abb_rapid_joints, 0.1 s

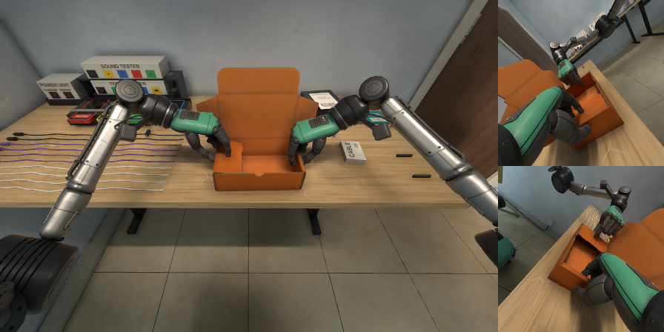R joints 67 38 -41 83 96 -84 -57, 564 -127 840, -1 13 -99, 1 99 13, 0, tips 15 37 123, 16 57 125, 7 45 62, -10 43 56, -22 42 51. L joints 57 24 -22 85 88 -89 -55, 562 76 868, 0 -34 -94, -2 94 -34, 15, tips 15 -26 124, 15 -68 125, 6 -44 74, -10 -40 66, -22 -39 60. Torso joints 155. Base. Head 0 31. Camera 194 0 1196, 71 0 -71, 0 -100 0
T_ROB_R: MoveAbsJ [67.4,37.5,-41.4,83.0,95.9,-84.4,-57.3], vmax, fine, tool0;
T_ROB_R: g_MoveTo 0.0;
T_ROB_R: Set_thumb [15.1,36.5,123.2];
T_ROB_R: Set_index [16.1,56.5,124.5];
T_ROB_R: Set_middle [6.9,45.0,62.4];
T_ROB_R: Set_ring [-10.3,42.8,55.9];
T_ROB_R: Set_little [-22.2,41.5,50.7];
T_ROB_L: MoveAbsJ [57.1,23.8,-21.9,85.1,88.1,-88.9,-55.2], vmax, fine, tool0;
T_ROB_L: g_MoveTo 14.9;
T_ROB_L: Set_thumb [14.9,-25.8,124.2];
T_ROB_L: Set_index [14.7,-67.7,125.5];
T_ROB_L: Set_middle [6.1,-43.7,74.2];
T_ROB_L: Set_ring [-9.8,-40.3,66.3];
T_ROB_L: Set_little [-21.6,-39.3,59.9];
Set_torso [155.4];
Set_base [0.0,0.0,0.0];
Set_head [0.1,31.0];

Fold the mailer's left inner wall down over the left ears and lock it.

T_ROB_R: MoveAbsJ [67.3,37.3,-41.5,82.7,95.9,-84.3,-57.5], vmax, fine, tool0;
T_ROB_R: Set_thumb [16.1,45.3,120.3];
T_ROB_R: Set_index [17.1,48.7,121.4];
T_ROB_R: Set_middle [6.8,44.8,63.0];
T_ROB_R: Set_ring [-10.7,43.1,56.6];
T_ROB_R: Set_little [-21.5,41.5,51.5];
T_ROB_L: MoveAbsJ [63.9,23.4,-30.3,84.9,79.6,-93.0,-49.0], vmax, fine, tool0;
T_ROB_L: g_MoveTo 14.7;
T_ROB_L: Set_thumb [14.8,-26.2,124.1];
T_ROB_L: Set_index [15.3,-67.3,125.8];
T_ROB_L: Set_middle [6.6,-43.7,74.3];
T_ROB_L: Set_ring [-9.9,-40.2,66.4];
T_ROB_L: Set_little [-21.4,-39.4,59.9];
